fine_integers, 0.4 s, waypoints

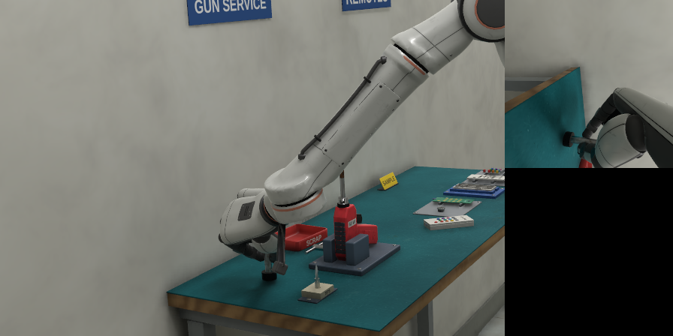R 666 153 837, 22 -74 -64, 97 23 6, 0, tips 22 51 176, 23 81 178, 9 64 89, -15 61 79, -31 60 72. Base. Camera -253 1314 1305, 62 -76 -20, -78 -62 -7
66629,15345,83660,14799,18213,-6190,3,2174,5113,17613,2321,8061,17814,932,6431,8934,-1468,6074,7934,-3139,5960,7233,0,0,0

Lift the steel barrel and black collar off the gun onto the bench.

66636,15290,82515,14811,18214,-6167,56,2326,6223,17297,2476,6962,17457,927,6427,8913,-1502,6118,7882,-3074,5952,7233,-3,1,0
